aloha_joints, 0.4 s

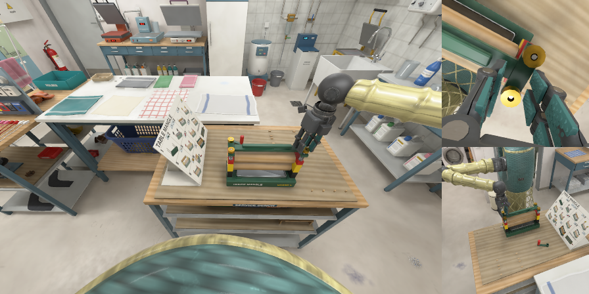R joints 114 57 74 121 -78 -86 -138, 624 -232 247, 1 1 -100, 34 -94 0, 36. Torso joints 664. Base. Camera 130 14 684, 69 12 -71, 18 -98 0
[1.982, 0.993, 1.286, 2.105, -1.355, -1.503, -2.416, 0.32, 0.664, 0.000, 0.000, 0.000]

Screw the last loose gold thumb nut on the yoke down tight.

[1.996, 1.016, 1.282, 2.137, -1.351, -1.508, -2.406, 0.32, 0.664, 0.000, 0.000, 0.000]
